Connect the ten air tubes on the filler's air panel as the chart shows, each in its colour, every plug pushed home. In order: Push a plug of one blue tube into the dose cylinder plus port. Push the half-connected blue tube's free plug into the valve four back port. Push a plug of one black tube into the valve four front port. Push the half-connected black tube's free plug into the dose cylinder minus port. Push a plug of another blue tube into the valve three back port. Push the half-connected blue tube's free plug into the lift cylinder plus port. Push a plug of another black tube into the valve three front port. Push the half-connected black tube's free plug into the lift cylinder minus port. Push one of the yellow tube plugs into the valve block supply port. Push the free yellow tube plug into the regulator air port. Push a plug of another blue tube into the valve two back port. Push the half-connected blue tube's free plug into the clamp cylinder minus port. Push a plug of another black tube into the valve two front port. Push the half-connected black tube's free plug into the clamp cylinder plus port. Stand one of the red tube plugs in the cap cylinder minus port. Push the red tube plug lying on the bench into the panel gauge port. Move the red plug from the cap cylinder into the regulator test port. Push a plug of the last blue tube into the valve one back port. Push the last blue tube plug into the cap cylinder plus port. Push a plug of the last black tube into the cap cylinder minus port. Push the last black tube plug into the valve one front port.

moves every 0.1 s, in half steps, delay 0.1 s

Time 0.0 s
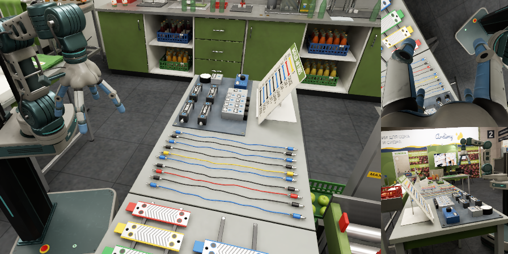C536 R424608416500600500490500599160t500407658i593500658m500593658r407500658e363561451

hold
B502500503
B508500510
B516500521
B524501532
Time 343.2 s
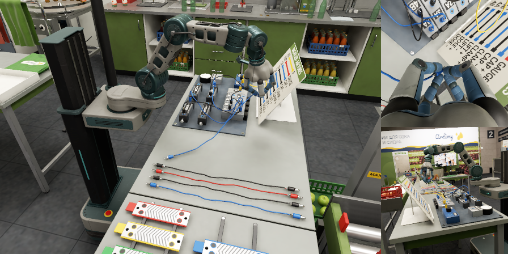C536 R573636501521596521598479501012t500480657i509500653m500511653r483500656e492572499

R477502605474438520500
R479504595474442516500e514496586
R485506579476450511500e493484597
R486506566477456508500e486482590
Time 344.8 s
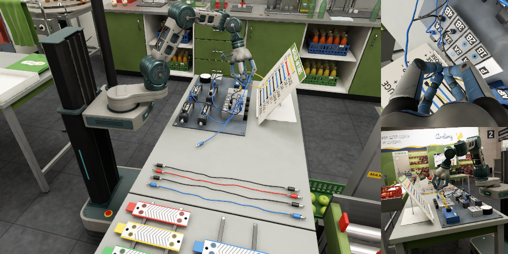C536 R567649545526586456529536588012t500480657i509500653m500511653r484500655e490573553

R504520500485498491500
hold
Rt500510495i494500497m500494497r512500494
Rt500506497i499500500m500499500r506500497
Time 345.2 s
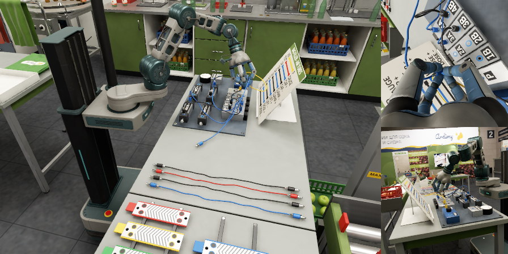C536 R568651544530582451530541586012t500480657i509500653m500511653r484500655e491574556

Rt500505498i502500501m500501501r504500498
hold
R500500500
hold
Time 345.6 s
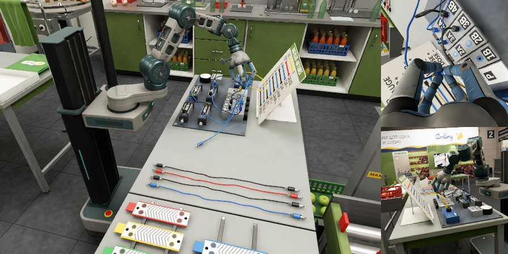C536 R568651545530582451530541586014t500479657i511500654m500513654r483500656e491574556

hold
hold
R487514491500502500500i498500499m500498499r507500497
R473532484t500507497
R476544485
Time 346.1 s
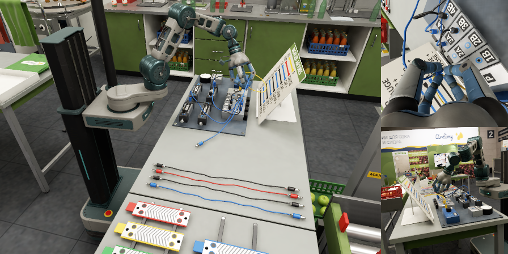C536 R565654543529582451531541586014t500479657i511500654m500513654r483500656e489573555

R486548493i497500498m500496498r508500496
R495542498i498500499m500498499r507500497
R497530499502500499500i497500498m500497498r508500496
R500520500t500509496i495500497m500495497r511500495
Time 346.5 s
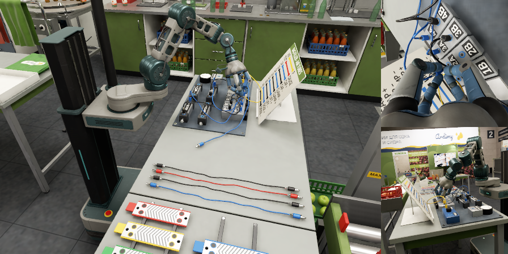C536 R563663542529582451531540586013t500479657i510500653m500512654r483500656e490573554

R500512500500500500500t500510495i493500496m500493496r513500494
R500508500t500512495i491500495m500491495r515500493
R500508500t500513494i489500494m500489494r516500491
R500508500t500515493i488500493m500488493r518500490
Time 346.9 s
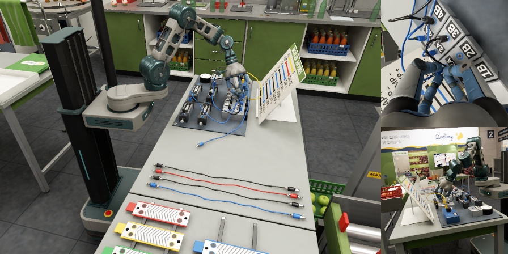C536 R563665542529582451531540586012t500480657i509500653m500511653r484500655e491574554

R500506500i488500493
R500506500m500488493
R502506499r518500490
hold
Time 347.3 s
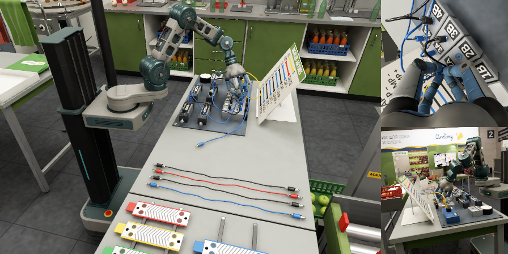C536 R563666542529582451531540586011t500480657i509500652m500510653r484500655e492574555

R500504500
hold
hold
hold
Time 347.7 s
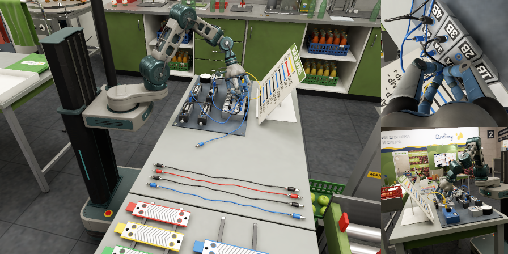C536 R563666542529582451531540586011t500480657i509500652m500510653r485500655e491574555

R502506499t500517491i485500490m500484490r521500487
R502508499t500522488i479500485m500478485r528500482
R502510499t500522487i478500484m500477484r528500481
R500510500501500502500r528500481
R502506499512500508500
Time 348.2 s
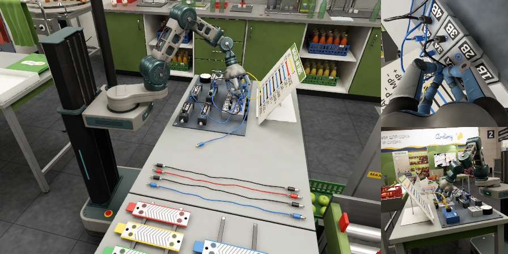C536 R563667542529582451531540586010t500480657i508500652m500510653r486500655e492575555

R503500497522500514500i479500485r527500482
R502496495527500516500t500517491i486500491m500485490r520500488
R501494497527500516500t500506497i502500500m500500499r505500497
R500492496527500516500t500499501i513500505m500511505r494500503
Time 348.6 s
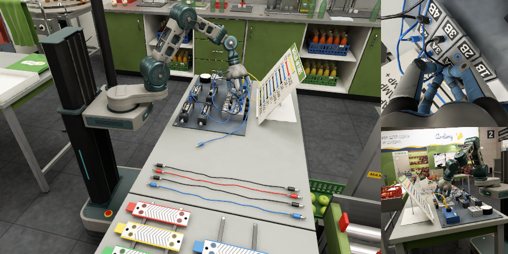C536 R563666542521591464528530591011t500480657i508500652m500510653r486500655e492572546

R500490496526500515500t500498501i514500505m500512504r492500503
R502492495518500510500i511500504r492500503
Rr493500502
R501498497m500502501r495500502
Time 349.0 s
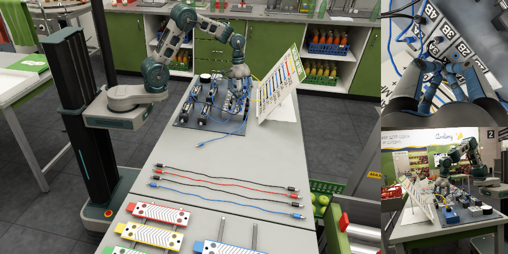C536 R563665542513597477526519595025t500478658i521500657m500521657r478500657e493572540

Ri496500501m500496501r499500501
Rr501500500
Rm500495500r502500499
Rt500506498i494500497m500493497r511500496
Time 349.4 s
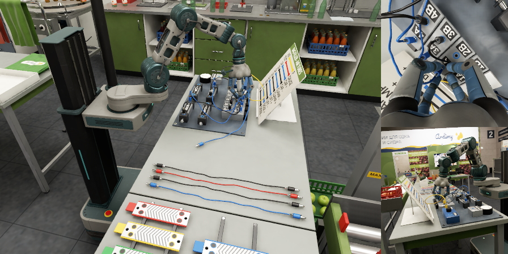C536 R563665541513597478526518595022t500478658i518500658m500519658r476500658e493572540

Rt500515493i481500489m500481489r524500488
Rt500518491i477500485m500477485r528500485
Rt500517491i482500488
R500504500m500484490
